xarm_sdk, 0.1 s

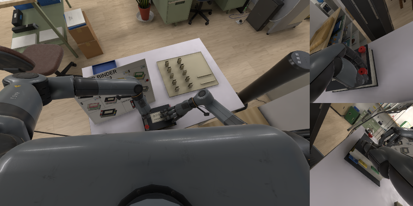R 323 -156 726, -2 24 -97, -25 94 24, 28, tips 58 103 74, 33 143 96, 6 153 102, -22 145 97. L 329 53 784, 0 0 -100, 85 52 0, 15, tips 18 -32 123, 25 -63 125, 6 -64 124, -13 -40 62. Base. Head -4 68. Camera 105 -3 1501, 38 -3 -93, -7 -100 0
right.set_servo_cartesian([323.4, -155.8, 726.1, 166.1, 2.2, -165.8])
right.set_gripper_position(245)
right.move_thumb(58.1, 103.4, 73.7)
right.move_index(33.3, 142.5, 96.5)
right.move_middle(5.6, 152.6, 101.5)
right.move_ring(-21.9, 144.5, 96.5)
left.set_servo_cartesian([329.2, 52.8, 784.0, 180.0, 0.0, 121.5])
left.set_gripper_position(131)
left.move_thumb(17.5, -32.3, 122.7)
left.move_index(25.0, -63.2, 124.8)
left.move_middle(5.6, -64.0, 123.7)
left.move_ring(-13.2, -40.3, 61.8)
base.move(0.0, 0.0, 0.0)
head.move(-3.8, 67.9)

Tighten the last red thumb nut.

right.set_servo_cartesian([321.6, -160.4, 715.3, 170.0, 1.4, -165.6])
right.set_gripper_position(112)
right.move_thumb(57.8, 103.6, 73.7)
right.move_index(32.3, 140.4, 98.9)
right.move_middle(3.6, 129.7, 120.7)
right.move_ring(-22.0, 144.7, 96.5)
left.set_servo_cartesian([330.8, 50.9, 784.0, 180.5, -0.2, 95.0])
left.set_gripper_position(4)
left.move_thumb(18.5, -49.3, 116.7)
left.move_index(24.0, -50.4, 120.9)
left.move_middle(5.6, -56.0, 120.7)
left.move_ring(-13.2, -40.3, 58.8)
base.move(0.0, 0.1, 0.0)
